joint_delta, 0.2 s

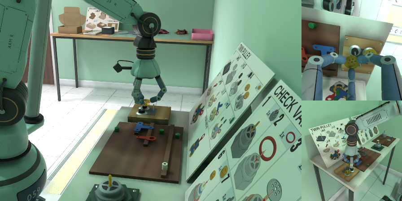R joints -32 -1 110 -8 60 -41, 350 198 66, 1 1 -100, 24 97 1, 31, tips 0 -24 132, 21 11 132, -21 11 133. Torso joints 72. Base. Camera 598 -665 397, -24 91 -34, 96 27 3

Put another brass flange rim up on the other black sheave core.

R500500500500500500485t500503498i494499498m506497497 B500500500
